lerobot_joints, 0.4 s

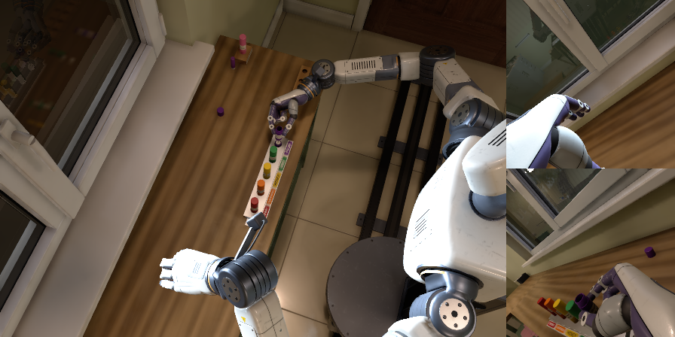R joints 21 57 -38 88 144 -43 -13, 526 -212 853, -17 95 -26, 98 17 0, 5, tips 15 34 124, 15 63 125, 6 45 63, -10 43 55, -22 42 51. L joints 96 59 -56 104 76 -100 39, 539 307 1171, 0 0 -100, -100 0 0, 96, tips 15 12 123, 21 -106 124, 4 -106 125, -13 -107 122, -28 -104 102. Torso joints 642. Base. Camera 380 467 2144, 13 -38 -92, -94 -33 1
{"right_j1.pos": 21.4, "right_j2.pos": 56.7, "right_j3.pos": -37.9, "right_j4.pos": 88.3, "right_j5.pos": 143.8, "right_j6.pos": -42.5, "right_j7.pos": -13.4, "right_grip.pos": 6, "right_thumb_x.pos": 15.1, "right_thumb_y.pos": 33.7, "right_thumb_z.pos": 124.0, "right_index_x.pos": 15.2, "right_index_y.pos": 63.2, "right_index_z.pos": 125.0, "right_middle_x.pos": 6.3, "right_middle_y.pos": 45.1, "right_middle_z.pos": 63.1, "right_ring_x.pos": -10.1, "right_ring_y.pos": 43.4, "right_ring_z.pos": 55.4, "right_little_x.pos": -22.0, "right_little_y.pos": 41.6, "right_little_z.pos": 50.8, "left_j1.pos": 95.6, "left_j2.pos": 58.7, "left_j3.pos": -56.1, "left_j4.pos": 103.9, "left_j5.pos": 76.1, "left_j6.pos": -99.8, "left_j7.pos": 39.3, "left_grip.pos": 100, "left_thumb_x.pos": 15.1, "left_thumb_y.pos": 12.0, "left_thumb_z.pos": 123.1, "left_index_x.pos": 21.1, "left_index_y.pos": -105.7, "left_index_z.pos": 124.2, "left_middle_x.pos": 4.0, "left_middle_y.pos": -106.2, "left_middle_z.pos": 125.3, "left_ring_x.pos": -12.5, "left_ring_y.pos": -106.9, "left_ring_z.pos": 121.5, "left_little_x.pos": -28.1, "left_little_y.pos": -104.4, "left_little_z.pos": 102.2, "t1.pos": 642.0, "forward.pos": 0.0, "left.pos": 0.0, "turn_left.pos": 0.0}

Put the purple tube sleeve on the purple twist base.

{"right_j1.pos": 20.4, "right_j2.pos": 55.5, "right_j3.pos": -37.5, "right_j4.pos": 87.0, "right_j5.pos": 143.0, "right_j6.pos": -42.6, "right_j7.pos": -16.0, "right_grip.pos": 0, "right_thumb_x.pos": 16.9, "right_thumb_y.pos": 52.4, "right_thumb_z.pos": 117.8, "right_index_x.pos": 18.4, "right_index_y.pos": 44.5, "right_index_z.pos": 118.6, "right_middle_x.pos": 6.3, "right_middle_y.pos": 44.9, "right_middle_z.pos": 63.4, "right_ring_x.pos": -10.3, "right_ring_y.pos": 43.7, "right_ring_z.pos": 55.2, "right_little_x.pos": -21.6, "right_little_y.pos": 41.6, "right_little_z.pos": 50.8, "left_j1.pos": 95.6, "left_j2.pos": 58.7, "left_j3.pos": -56.1, "left_j4.pos": 103.9, "left_j5.pos": 76.1, "left_j6.pos": -99.8, "left_j7.pos": 39.3, "left_grip.pos": 100, "left_thumb_x.pos": 15.1, "left_thumb_y.pos": 12.0, "left_thumb_z.pos": 123.1, "left_index_x.pos": 21.1, "left_index_y.pos": -105.7, "left_index_z.pos": 124.2, "left_middle_x.pos": 4.0, "left_middle_y.pos": -106.2, "left_middle_z.pos": 125.3, "left_ring_x.pos": -12.5, "left_ring_y.pos": -106.9, "left_ring_z.pos": 121.5, "left_little_x.pos": -28.1, "left_little_y.pos": -104.4, "left_little_z.pos": 102.2, "t1.pos": 642.0, "forward.pos": 0.0, "left.pos": 0.1, "turn_left.pos": 0.0}
